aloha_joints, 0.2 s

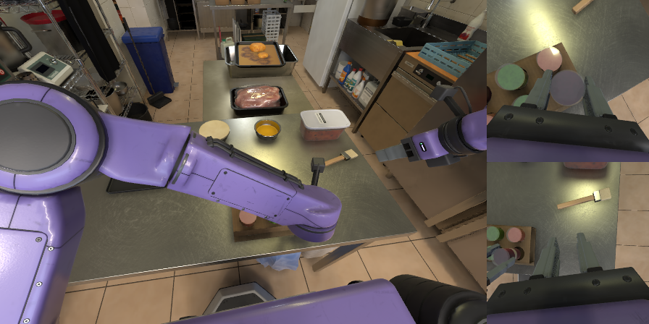R joints 110 114 102 133 66 106 -23, 367 -420 233, 49 9 -86, 17 -98 0, 30. L joints 130 -15 74 106 65 59 77, 332 -224 118, 47 -37 -80, -62 -78 0, 49. Torso joints 744. Base. Head -10 51. Camera 125 -13 575, 62 -10 -77, -17 -99 0
[2.266, -0.263, 1.284, 1.845, 1.132, 1.036, 1.348, 0.53, 1.913, 1.995, 1.780, 2.329, 1.155, 1.847, -0.398, 0.32, 0.744, 0.000, 0.000, 0.000, -0.167, 0.886]

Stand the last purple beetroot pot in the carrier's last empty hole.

[2.247, -0.283, 1.257, 1.846, 1.095, 1.022, 1.390, 0.46, 1.913, 1.995, 1.780, 2.329, 1.155, 1.847, -0.398, 0.32, 0.744, 0.000, 0.000, 0.000, -0.166, 0.886]
